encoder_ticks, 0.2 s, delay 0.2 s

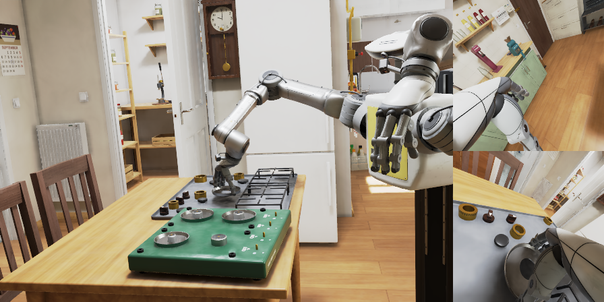R joints 98 78 -117 103 -112 78 -55, 555 -474 50, 0 -2 -100, 23 -97 2, 104, tips 9 -11 131, 25 115 133, 7 116 133, -11 114 131. L joints 40 129 -32 121 95 -62 58, 472 569 352, 0 0 -100, -85 -53 0, 104, tips 9 10 133, 25 -112 135, 6 -113 135, -11 -113 131. Torso joints 587. Base. Camera 960 1299 539, -23 -96 -18, -97 25 -8
3166,2941,715,3220,775,2933,1419,104,9,-11,131,25,115,133,7,116,133,-11,114,131,2499,3518,1687,3423,3132,1347,2710,104,9,10,133,25,-112,135,6,-113,135,-11,-113,131,587,0,0,2048

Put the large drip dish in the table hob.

3218,2888,752,3238,818,2988,1412,95,6,5,133,24,102,136,6,109,134,-11,111,132,2498,3518,1686,3424,3131,1348,2710,104,9,10,133,25,-112,135,7,-113,135,-11,-113,131,588,0,0,2048
